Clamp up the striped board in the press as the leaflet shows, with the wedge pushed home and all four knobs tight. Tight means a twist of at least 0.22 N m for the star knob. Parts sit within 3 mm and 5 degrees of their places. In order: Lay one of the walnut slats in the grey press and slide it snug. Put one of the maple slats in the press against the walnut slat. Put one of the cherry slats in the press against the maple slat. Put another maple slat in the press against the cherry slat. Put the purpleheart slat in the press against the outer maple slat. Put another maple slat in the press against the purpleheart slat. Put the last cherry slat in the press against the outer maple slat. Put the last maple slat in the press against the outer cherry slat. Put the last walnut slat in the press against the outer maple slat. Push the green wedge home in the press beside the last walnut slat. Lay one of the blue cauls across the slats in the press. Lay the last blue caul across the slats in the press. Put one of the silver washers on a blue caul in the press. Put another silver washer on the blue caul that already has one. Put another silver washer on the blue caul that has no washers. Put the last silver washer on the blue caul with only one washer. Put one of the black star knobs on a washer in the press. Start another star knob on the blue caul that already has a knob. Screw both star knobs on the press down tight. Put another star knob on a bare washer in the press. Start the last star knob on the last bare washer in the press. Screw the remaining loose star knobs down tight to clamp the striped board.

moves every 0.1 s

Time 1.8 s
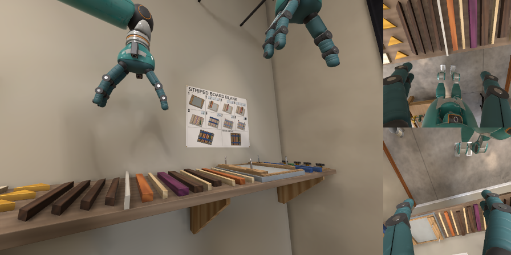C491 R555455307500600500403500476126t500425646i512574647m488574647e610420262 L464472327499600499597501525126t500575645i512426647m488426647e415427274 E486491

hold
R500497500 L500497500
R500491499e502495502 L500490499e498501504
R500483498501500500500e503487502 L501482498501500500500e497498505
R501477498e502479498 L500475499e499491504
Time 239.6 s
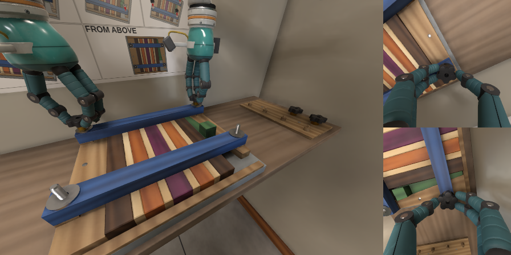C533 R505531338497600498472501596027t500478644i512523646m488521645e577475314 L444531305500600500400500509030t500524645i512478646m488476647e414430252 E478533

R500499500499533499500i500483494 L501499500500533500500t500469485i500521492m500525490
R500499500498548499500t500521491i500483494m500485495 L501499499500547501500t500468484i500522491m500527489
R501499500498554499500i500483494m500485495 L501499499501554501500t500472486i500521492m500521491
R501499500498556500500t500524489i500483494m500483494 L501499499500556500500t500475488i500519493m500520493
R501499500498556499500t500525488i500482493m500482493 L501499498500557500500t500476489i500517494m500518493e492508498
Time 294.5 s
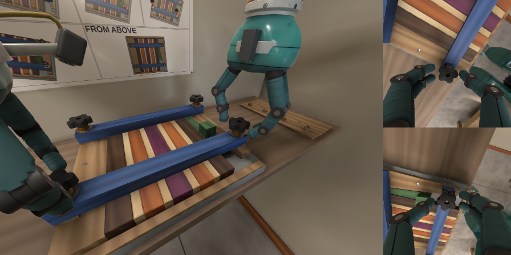C533 R523531303497600499579502438046t500468645i512530647m488531646e599481306 L463531271500600500586500449046t500532646i512469647m488469647e401439246 E478533

R500500500502448500500 L500499500500448500500
R500500500502448500500 L500500500499448500500
R500499500502448500500 L500500500499448499500e502496500
R500500500502448500500 L500500500500449499500
R500500500502447500500 L500500500500448500500
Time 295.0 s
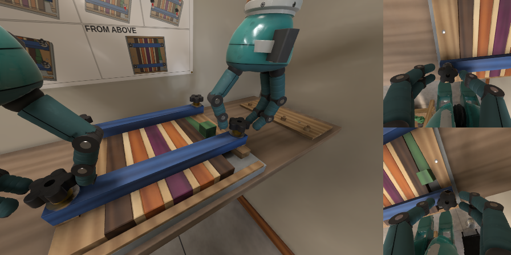C533 R523531303497600499595503530045t500468645i512530647m488531646e599479307 L463531271500600500591500542046t500532646i512469647m488469647e401438245 E478533

R500500500501448501500 L500500500500448500500e503496500
R500500500501448501500 L500500500500448500500
R500500500502448500500 L500500500499448500500
R500501500502448500500 L500501500499448499500e502497501
R500500500502448500500 L500500500500448499500
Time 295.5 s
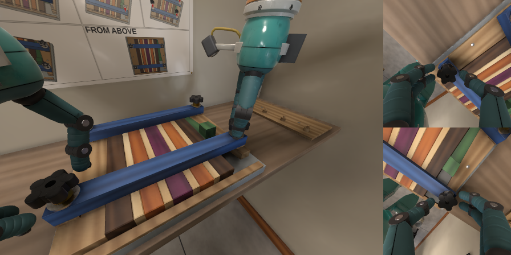C533 R523531303497600499528502596045t500468645i512530647m488531646e599478307 L463531271500600500517500599046t500532646i512469647m488469647e402437246 E478533

R501499500502448500500 L500499500500448500500
R500499500502448501500 L500499500499448500500e503495500
R500500500502448501500 L500500500499448500500
R500500500502451500500 L500500500500452500500
R500500500501470500500 L500500500500470500500
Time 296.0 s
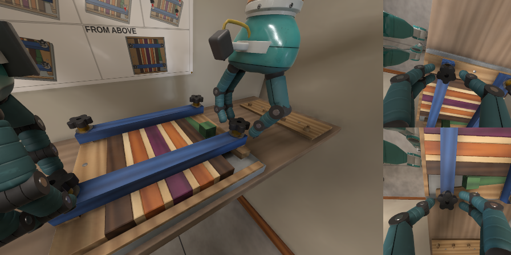C533 R524531303497600499439499579045t500468645i512530647m488531646e600477307 L463531271500600500430500571046t500532646i512469647m488469647e404435246 E478533

R500500500500489500500
R500500500500498500500
hold
Rt500503500i500496500m500496500 Lt500495500i500504500m500505500
R500500500500502500500t500511500i500489500m500489500 L500500500500501500500t500488500i500512500m500512500
